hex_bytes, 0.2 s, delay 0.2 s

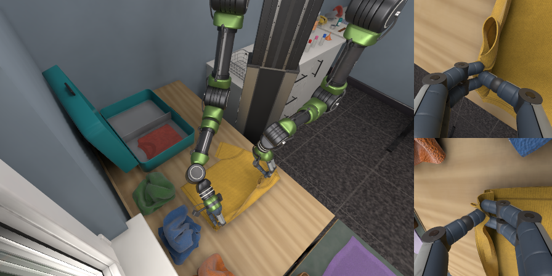R 79 902 296, 29 89 -36, -51 46 72, 0, tips 0 -5 141, 12 6 144, -12 6 144. L 295 846 501, 27 90 -34, -73 42 54, 0, tips 0 3 140, 12 -8 144, -12 -7 144. Base. Camera 942, 3 77 64, 100 -3 0

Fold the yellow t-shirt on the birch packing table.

80A8308048CF7E97E5FFF8008008008008008008008008007D28EF8358D882582EFFF800800800800800800800800800800800800
